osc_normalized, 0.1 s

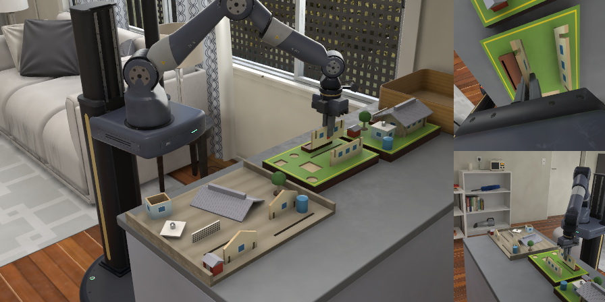R 542 322 95, 0 -1 -100, 98 -18 0, 5. Base. Camera 1328 -1075 822, -59 68 -44, 76 64 -3

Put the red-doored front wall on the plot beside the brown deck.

[0.002, -0.004, -0.025, 0.000, 0.000, 0.000, 1.00, 0.000, 0.000, 0.000]
